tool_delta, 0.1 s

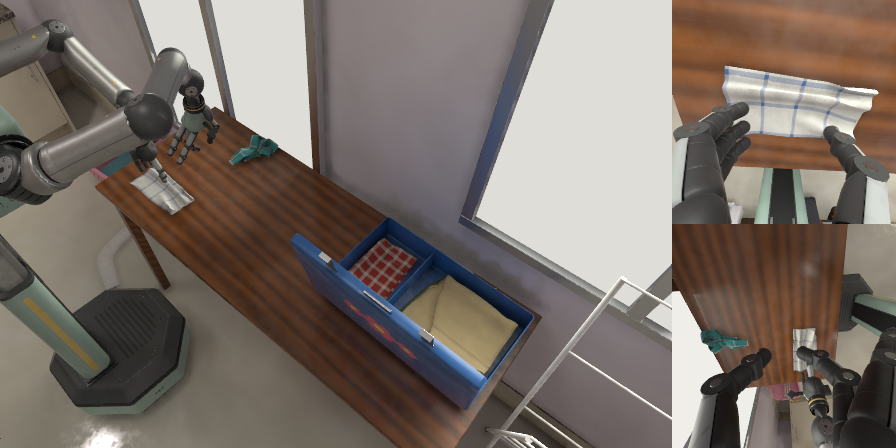R -411 1094 1128, -6 100 4, -70 -1 -72, 28, tips 0 -24 145, 23 102 129, 0 22 146, -23 102 129. L -671 1364 1261, 1 100 0, 76 0 -65, 86, tips 0 56 146, 23 -48 147, 0 -47 147, -23 -47 147. Base. Camera 1452, 0 80 60, 100 0 0

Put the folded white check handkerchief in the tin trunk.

R500500500500500500501t500500500i500501500m500501500r500501500 L499504509500500500484t500492499i500512500m500511500r500512500
